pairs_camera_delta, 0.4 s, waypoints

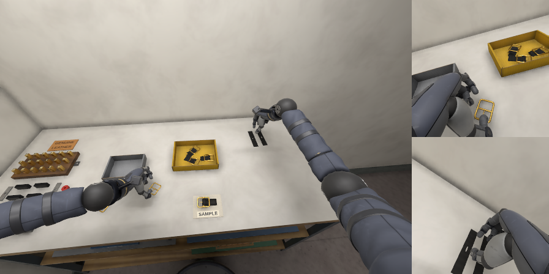R 250 -43 801, -11 71 70, -10 -71 70, 13, tips 15 27 124, 15 66 126, 6 44 74, -10 41 66, -21 39 60. L -212 191 632, 41 58 70, 18 71 -68, 28, tips 16 -17 107, 16 -76 108, 6 -44 74, -10 -40 66, -22 -39 60. Base. Head 0 46. Camera 621, 0 -69 -72

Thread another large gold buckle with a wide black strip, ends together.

R: position x=+0 y=+0 z=+0 thumb thumb_x=+0 thumb_y=+0 thumb_z=+0 index index_x=+0 index_y=+0 index_z=-1 middle middle_x=+0 middle_y=+0 middle_z=+0 ring ring_x=+0 ring_y=+0 ring_z=+0 little little_x=+0 little_y=+0 little_z=+0 | L: position x=+1 y=-6 z=-3 rotation rx=-0.2 ry=+19.8 rz=+20.2 thumb thumb_x=+1 thumb_y=+1 thumb_z=+0 index index_x=+0 index_y=+0 index_z=+0 middle middle_x=+0 middle_y=+0 middle_z=+0 ring ring_x=+0 ring_y=+0 ring_z=+0 little little_x=+1 little_y=+0 little_z=+0 | base forward=+0 left=+0 turn_left=+0.0
